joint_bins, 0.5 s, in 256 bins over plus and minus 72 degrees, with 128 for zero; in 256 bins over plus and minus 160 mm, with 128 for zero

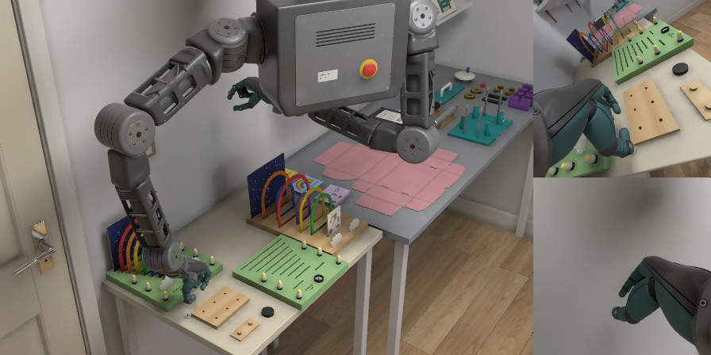R joints -20 3 -42 120 -9 -15 13, 378 132 403, 51 60 -61, 62 24 75, 11, tips 15 29 124, 15 65 126, 6 44 74, -10 40 66. L joints -65 60 -25 90 25 27 -12, -43 388 61, 0 0 -100, -67 74 0, 17, tips 17 -24 107, 17 -70 107, 6 -43 74, -10 -41 65. Torso joints 712. Base. Camera -1454 685 1244, 82 -29 -50, -35 -94 -3

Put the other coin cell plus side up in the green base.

128 128 128 128 128 128 128 30 128 128 128 128 128 128 128 128 128 128 128 128 149 121 114 102 121 139 143 45 128 128 128 128 128 128 128 128 128 128 128 128 128 128 128 128
